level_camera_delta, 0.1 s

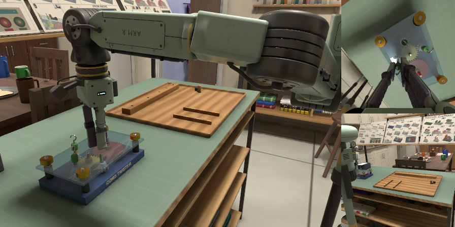R -160 276 544, 0 100 0, -57 0 82, 13. Base. Camera 384, 0 36 93, 100 0 0

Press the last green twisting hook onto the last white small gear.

R500502500500500500495
